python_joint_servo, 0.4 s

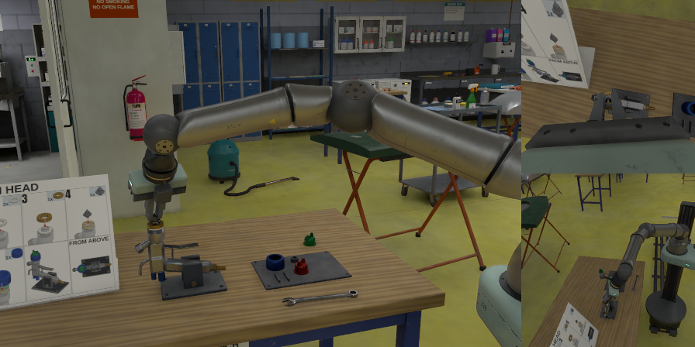R joints 31 66 52 52 103 -69 75, 781 -224 1040, 27 -43 -86, -84 -54 0, 11. Torso joints 591. Base. Camera 490 720 1383, 5 -96 -26, -100 -5 -2
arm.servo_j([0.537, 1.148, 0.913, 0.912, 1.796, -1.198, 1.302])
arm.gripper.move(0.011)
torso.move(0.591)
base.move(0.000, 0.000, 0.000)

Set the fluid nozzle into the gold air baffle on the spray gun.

arm.servo_j([0.380, 1.243, 0.846, 0.609, 1.820, -1.403, 1.470])
arm.gripper.move(0.028)
